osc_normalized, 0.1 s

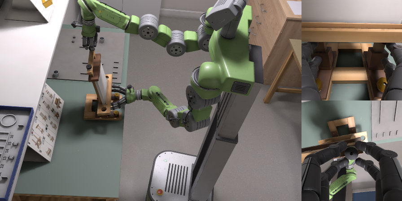R 674 -121 423, -2 0 -100, 4 -100 0, 13, tips 18 -15 145, 18 14 145, -18 14 145, -18 -14 145. L 551 -79 98, 96 18 -21, 19 -98 0, 124, tips 19 71 146, 18 -70 146, -18 -70 147, -18 70 147. Base. Camera 234 1166 1579, 4 -65 -76, -98 -18 10

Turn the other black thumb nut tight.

[-0.002, -0.002, -0.005, 0.000, 0.000, 0.000, 0.71, 0.000, 0.000, 0.000, 0.000, 0.000, 0.000, 0.000, 0.000, 0.000, 0.000, 0.000, 0.000, 0.000, 0.000, 0.000, 0.000, 0.000, 0.000, -0.98, 0.000, 0.000, 0.000, 0.000, 0.000, 0.000, 0.000, 0.000, 0.000, 0.000, 0.000, 0.000, 0.000, 0.000, 0.000]
